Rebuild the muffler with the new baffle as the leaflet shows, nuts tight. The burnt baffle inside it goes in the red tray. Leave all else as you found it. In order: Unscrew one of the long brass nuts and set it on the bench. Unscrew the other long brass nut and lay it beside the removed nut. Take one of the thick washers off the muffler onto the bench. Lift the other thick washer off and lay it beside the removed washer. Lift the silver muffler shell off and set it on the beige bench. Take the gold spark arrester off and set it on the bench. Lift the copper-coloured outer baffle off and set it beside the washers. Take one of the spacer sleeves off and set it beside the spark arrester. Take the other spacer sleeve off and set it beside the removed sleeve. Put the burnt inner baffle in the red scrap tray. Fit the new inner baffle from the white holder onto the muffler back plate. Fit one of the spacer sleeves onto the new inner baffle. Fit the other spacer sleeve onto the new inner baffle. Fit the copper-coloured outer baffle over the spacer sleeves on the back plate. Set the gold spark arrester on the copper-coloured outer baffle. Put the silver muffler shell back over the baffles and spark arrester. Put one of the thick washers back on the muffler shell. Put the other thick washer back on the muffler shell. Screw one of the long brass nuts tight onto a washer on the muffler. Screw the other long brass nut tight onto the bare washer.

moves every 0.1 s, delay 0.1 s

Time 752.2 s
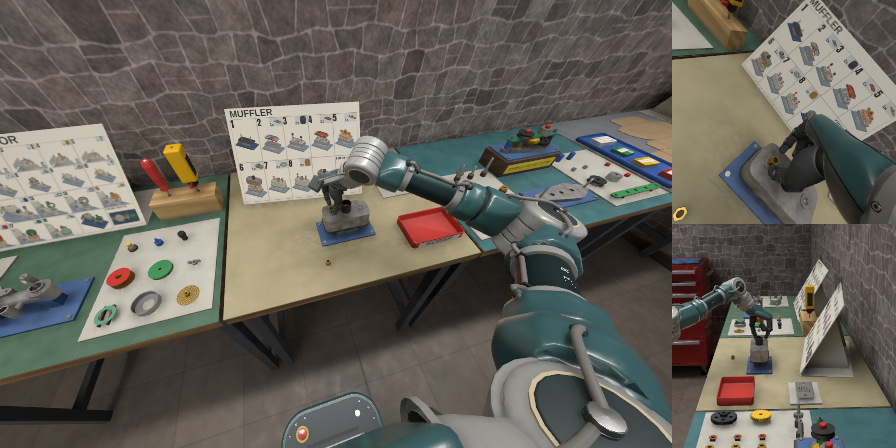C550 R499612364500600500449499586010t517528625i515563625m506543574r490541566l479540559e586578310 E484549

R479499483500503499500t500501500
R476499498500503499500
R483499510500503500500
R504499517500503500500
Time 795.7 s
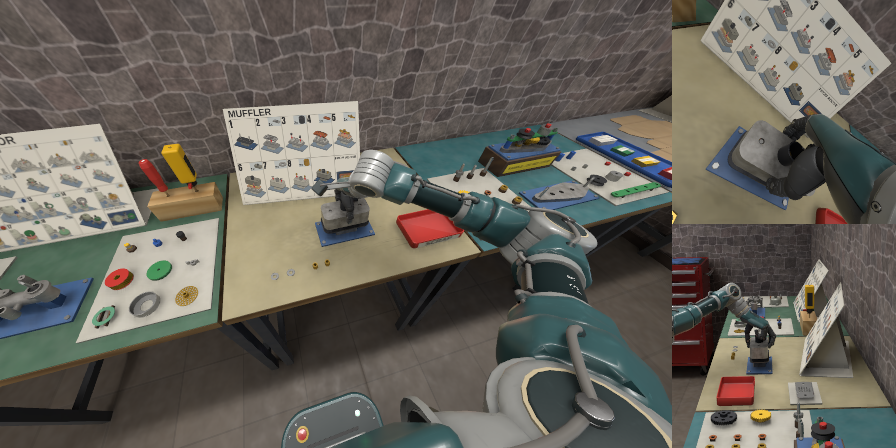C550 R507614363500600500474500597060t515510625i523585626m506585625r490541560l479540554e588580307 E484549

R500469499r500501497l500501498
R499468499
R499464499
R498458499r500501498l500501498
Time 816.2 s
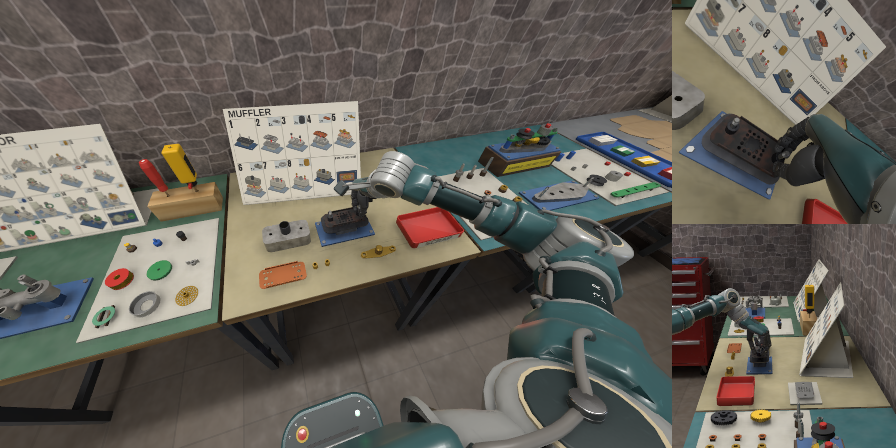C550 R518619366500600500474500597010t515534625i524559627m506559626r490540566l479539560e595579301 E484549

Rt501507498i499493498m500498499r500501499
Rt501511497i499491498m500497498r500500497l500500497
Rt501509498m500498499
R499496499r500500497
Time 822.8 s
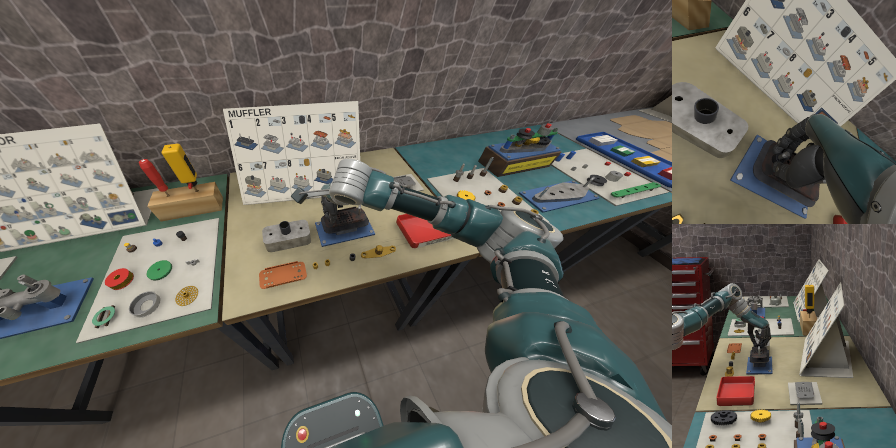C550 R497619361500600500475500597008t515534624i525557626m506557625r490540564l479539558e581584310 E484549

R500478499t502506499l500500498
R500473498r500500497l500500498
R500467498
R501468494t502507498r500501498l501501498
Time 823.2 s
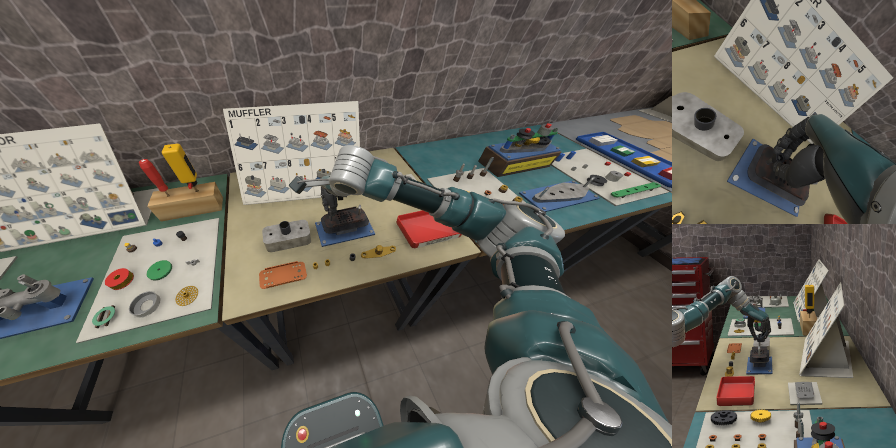C550 R497611361500600500475500597008t514534624i525557626m506557625r490540561l479539555e580581312 E484549

R504490482
R507517469r500501499
R509532463t503508498i498493498r500501498l500501499
R509535463m500497499e520510482
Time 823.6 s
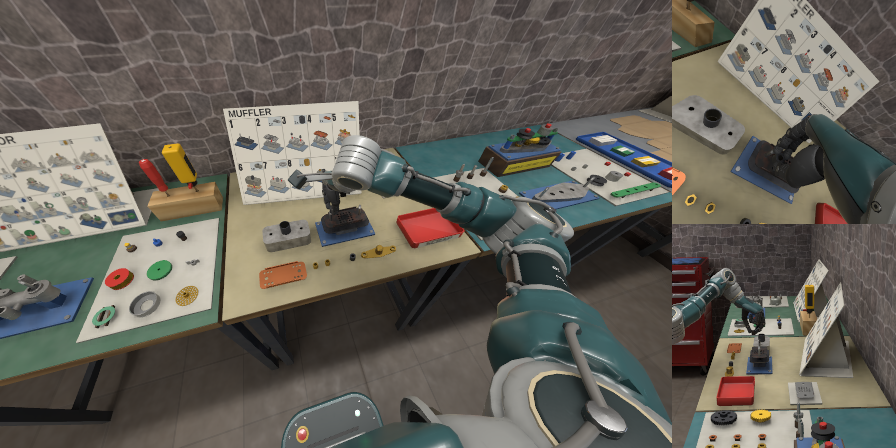C550 R499607354500600500474500597008t514534624i525557626m506557625r490541559l479540554e583580311 E484549

R508537465l500501498e518509482
R507537468r500501499
R505534474
R503530482t502509498r499501499
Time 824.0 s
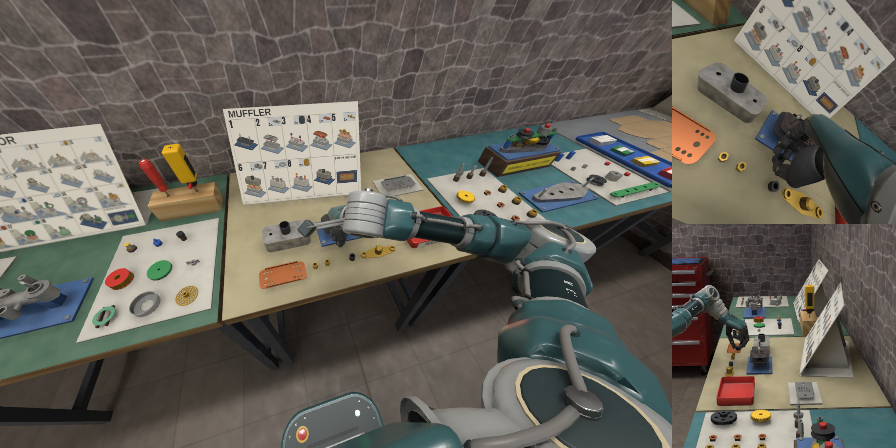C550 R503625338500600500474500597008t515534624i524556626m506557625r490542557l479542552e591587302 E484549

R501523490t502509497
R500516496i498493497l500500499
R500508499r500501499
hold
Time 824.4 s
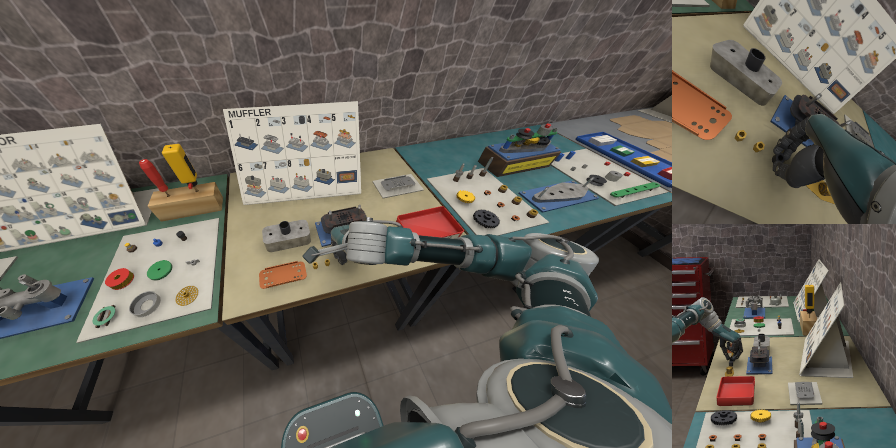C550 R504634335500600500474500597008t515534624i524556626m506557625r490542557l478542551e592589299 E484549

hold
hold
R499499499t501504499i499496499m500499499
R499498499t500499500i500499500m500499500
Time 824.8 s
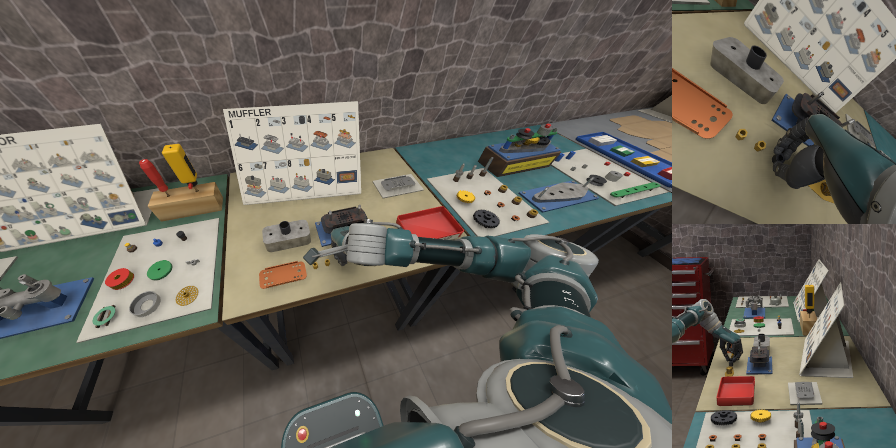C550 R504634335500600500474500597008t515534624i524556626m506557625r490543556l478542551e592589300 E484549

Ri500501500m500501500
R499498499t500499500i500502500m500502500
R499492499t500498500i500503500m500503500
R499484499t500497500i500503500m500503500
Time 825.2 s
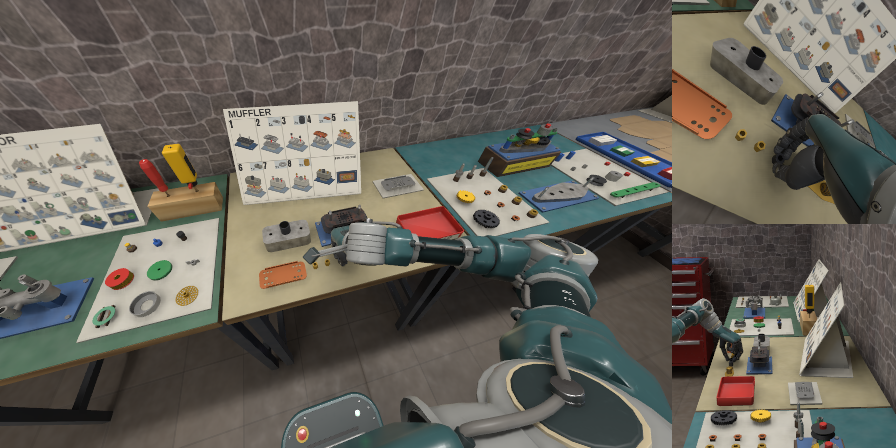C550 R504634335500600500474500597011t515532624i524558626m506558625r490543556l478542551e592589300 E484549

R500474498t500492500i499510499m500509500r500498503l501498502
R500465501t500487500i499515499m500514500r500499503l500498505
R501459511t500484500i500518499m500518500r500498507l500499504e499479510
R502459523t500482500i500518500m500519500r500500504l500499503
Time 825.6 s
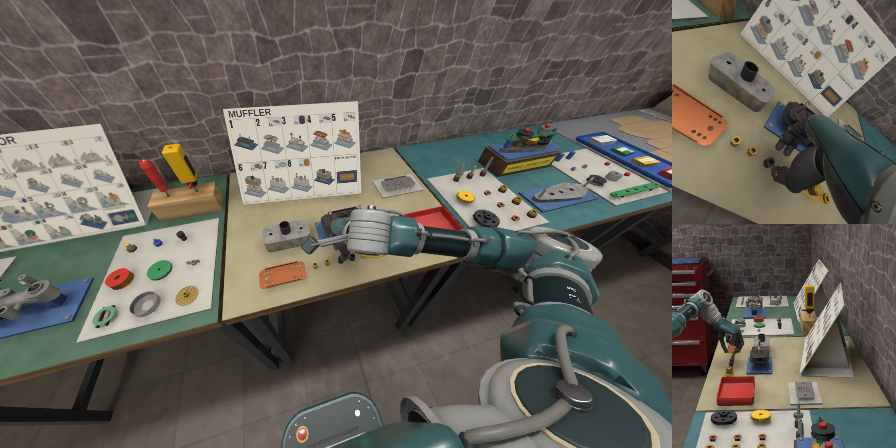C550 R504623335500600500475500597027t515524624i524567625m506566625r490542558l479540553e591586302 E484549

R503464534t500483500i500516500m500517500
R504470541t501490500r500500502l500500502
R505474545l501500502
R504480544r500500502
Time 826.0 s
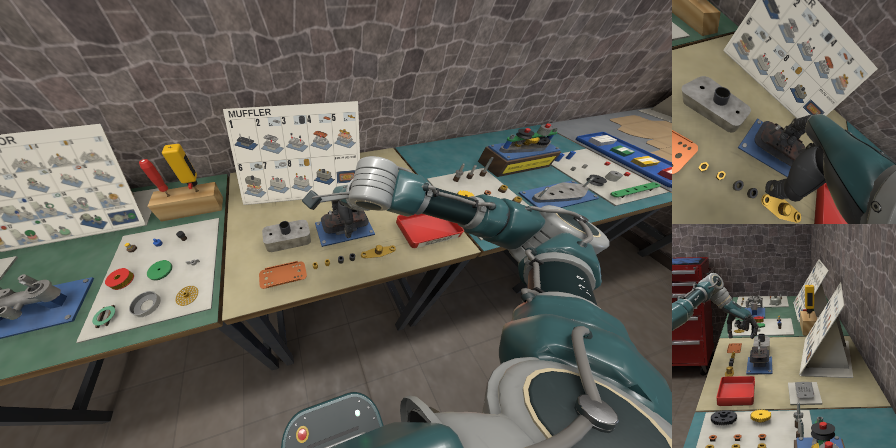C550 R505608349500600499474501597068t515505624i524588625m506588625r490541562l478539556e590578306 E484549

R502503532r500500502l501500502
R502529518
R501540507r500499501l500500502
R500537501r500499501
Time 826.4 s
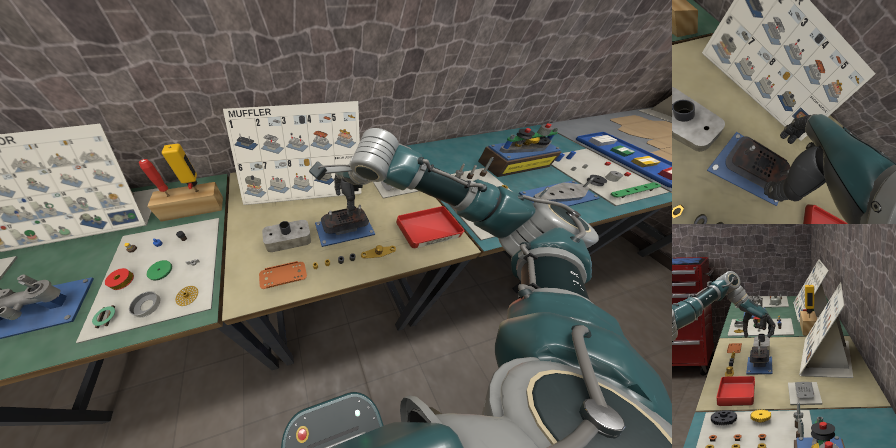C550 R507611364500600499474501597070t515504624i524589625m506589625r490541565l479539559e588580307 E484549

R499527498
R499518498
R499508498
R499503498
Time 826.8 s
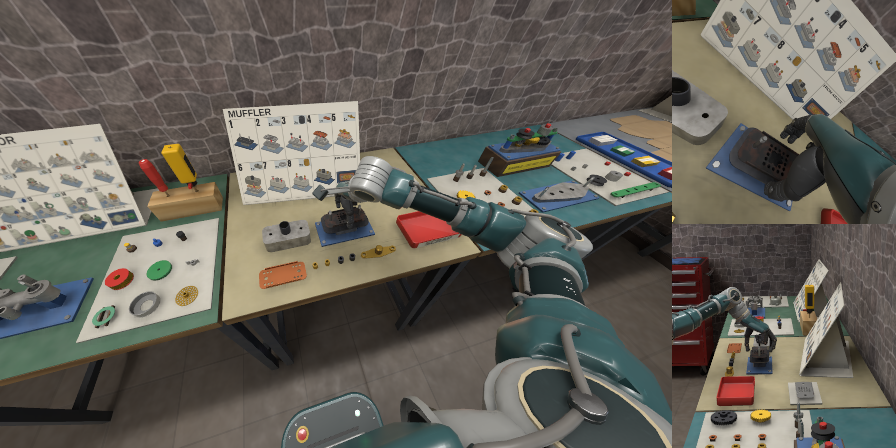C550 R507621364500600500474500597070t515504624i524589625m506589625r490540566l479539560e588584306 E484549

hold
hold
hold
Rt500505500i500495500m500495500
hold
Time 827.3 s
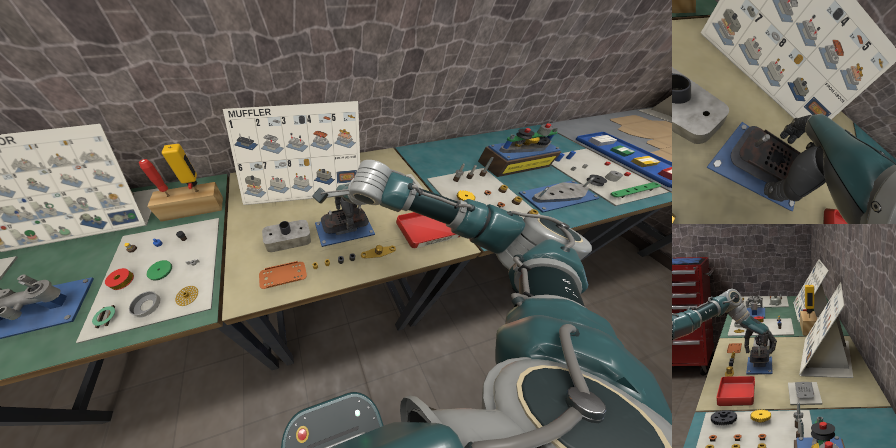C550 R507622364500600500474500597069t515505624i524588625m506588625r490540566l479539560e588584305 E484549

Rt500505500i500495500m500495500
Rt500505500i500495500m500495500
Ri500495500m500495500
Rt499504500i500495500m500495500
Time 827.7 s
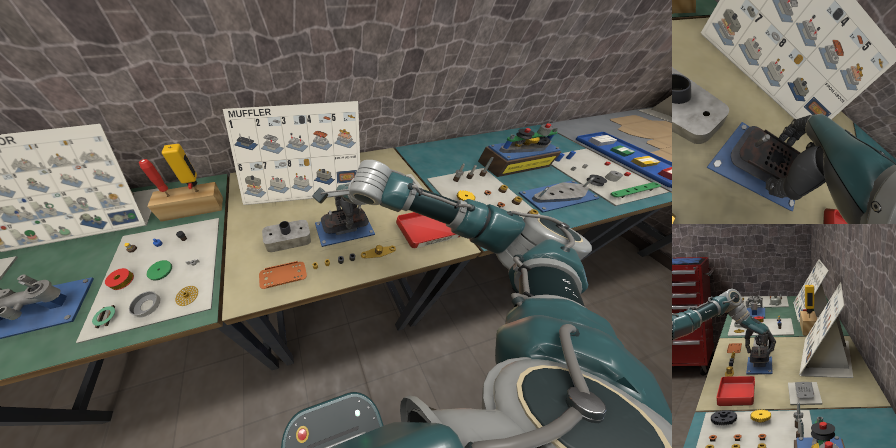C550 R507622364500600500474500597057t516510624i524582625m506582625r490540566l479539560e588584305 E484549

Rt499504500i500495500m500495500
Rt499500500i500499500m501500500
Rt500508499i500497499m500497499r500500499l500500499
Rt501517498i499493499m500493498r500500497l500500497
Rt502522497i499489499m499489498l501500497
Rr500500497
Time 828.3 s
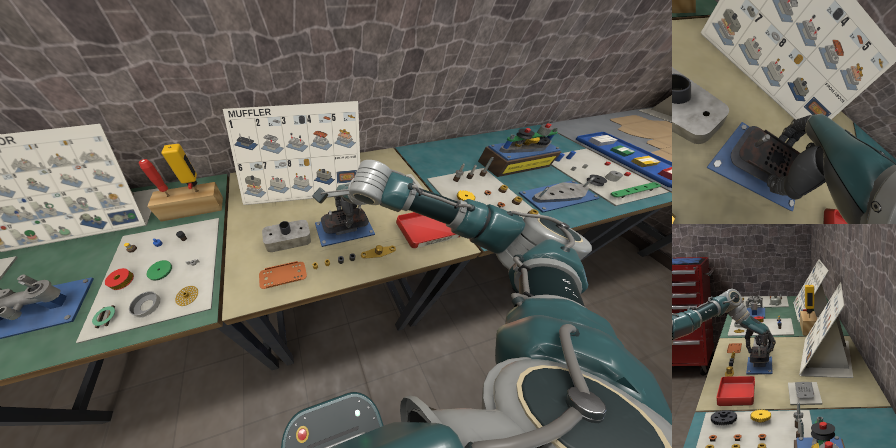C550 R507622364500600500474500597051t515514624i523580625m506580625r490540564l479539557e588584305 E484549

R499495499t502522497i499487499m500488498r500500497l501501497
R500490499t502522496e501493502
R500482499r500500497
R500476499i499488498r500500497l500500498
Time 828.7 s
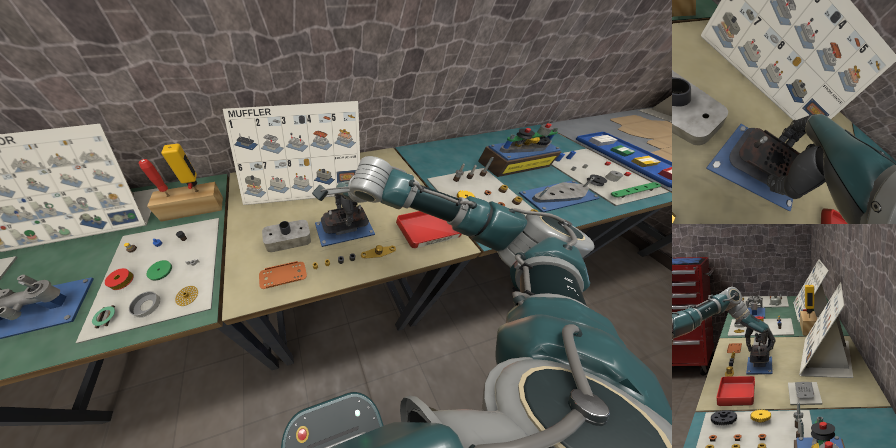C550 R507620364500600500474500597051t515514624i523579626m506579625r490540561l479540555e588583306 E484549

R499471499
R499467499r500501497l500500498
R508469499500501500500
R523477498500503500500
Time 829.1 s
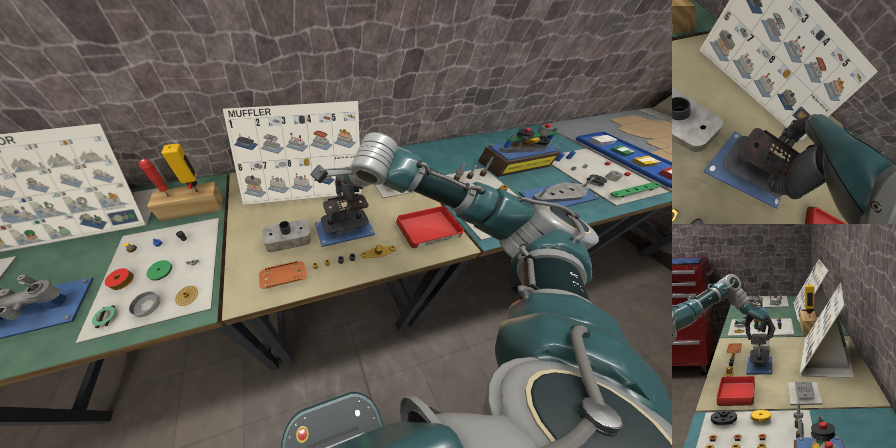C550 R507607364500600500474500597050t516513624i523579625m506579625r490541558l479540552e588579308 E484549

R537490498500504500500r499501499l500501499
R544504498500504500500
R546512498500504500500
R546514498500504500500r500502499l500501499
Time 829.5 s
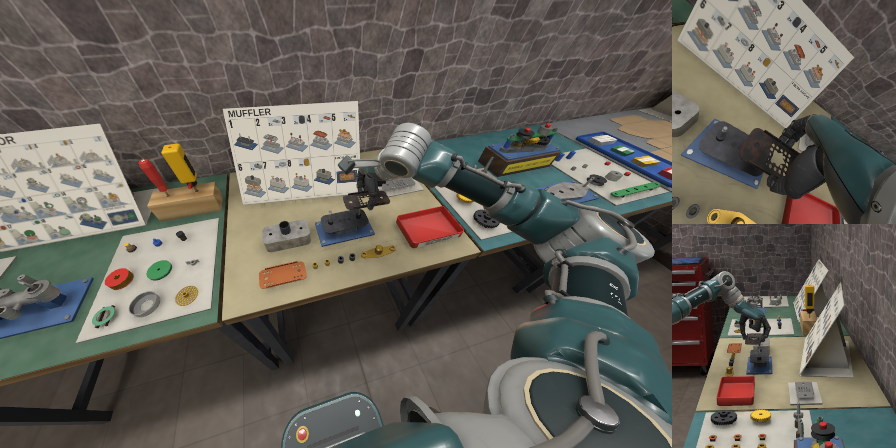C550 R524605363500600500480500598050t516513624i523579625m506579625r490542557l478541551e597574301 E484549

R546514499500504499500
R547514498500504499500
R547513498499504500500
R547513498500504500500
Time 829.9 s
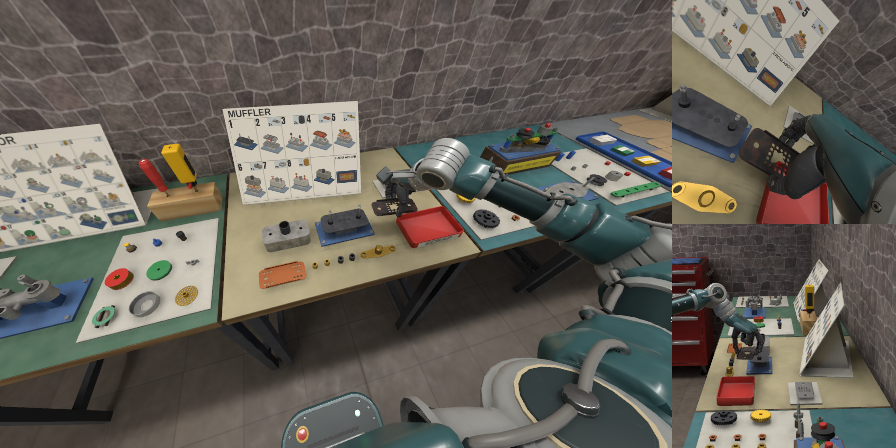C550 R544611363500600500486501599050t516513624i523579625m506579625r490543556l478542550e609569287 E484549

R546513498500505500500
R545514498500505500500
R540515498500504500500
R531517498500503500500
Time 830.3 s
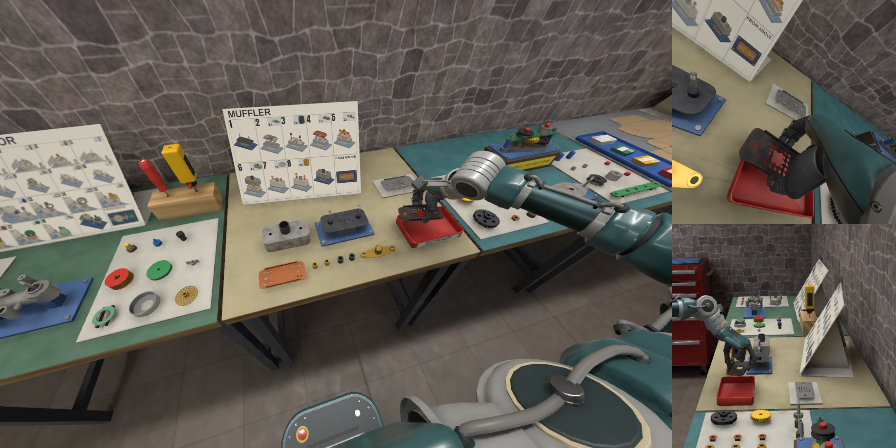C550 R566618363500600499493501600050t516513624i523579625m506579625r490543556l478542550e617559273 E484549

R520517499500502500500
R509514499500502500500
R503509498
R500503498
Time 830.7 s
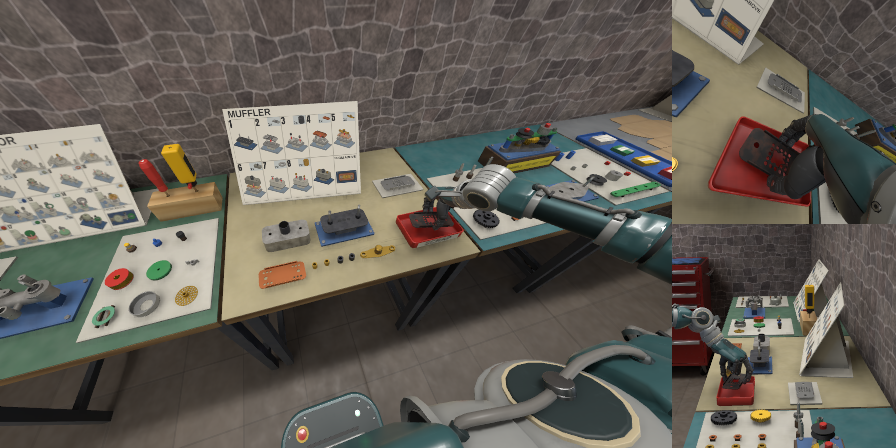C550 R572625363500600499496501600050t516513624i523579625m506579625r490543556l478542550e617558271 E484549

R499500499
hold
hold
hold
R501504501
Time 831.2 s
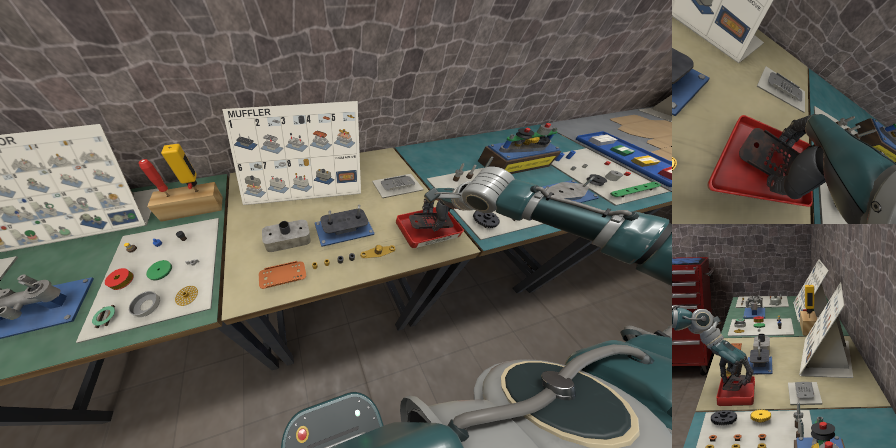C550 R572625363500600499496501600050t516513624i523579625m506579625r490543556l478542550e617558271 E484549

R502510503501499500500
R502516502
R501518500
R500515499
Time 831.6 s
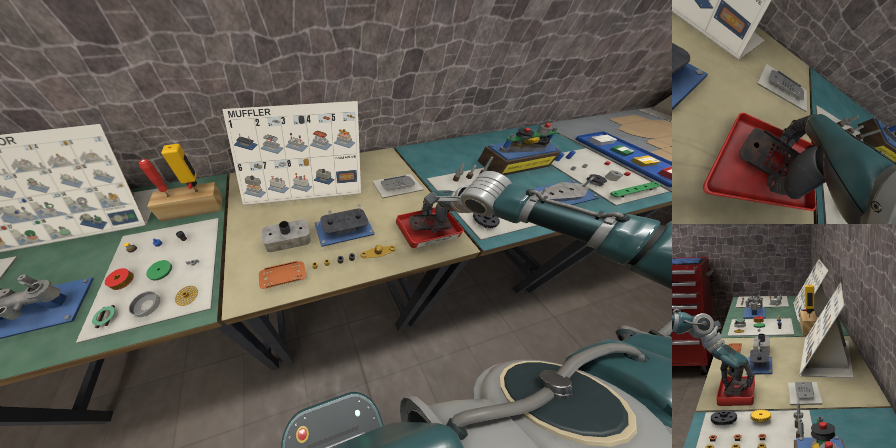C550 R573629364500600500495500600050t516513624i523579625m506579625r490543556l478542550e617560272 E484549

R499510499
R499505498
hold
hold
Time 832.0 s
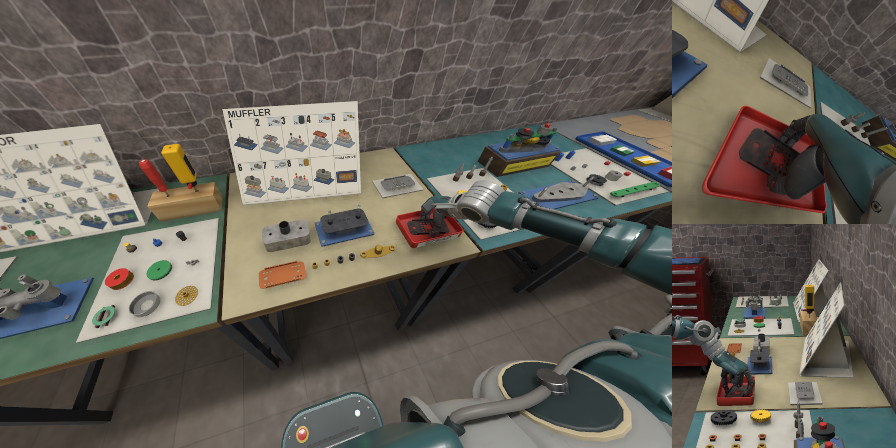C549 R573634365500600500495500600050t516513624i523579625m506579625r490543556l478542550e617561273 E484549

Rt501517498i500492499m499492498
R499500498t500506500i500497500m500497500
R499495498t500499500i500501500m500501500
R499487499t500499500i500501500m500501500
R499475499t500499500i500502500m500502500
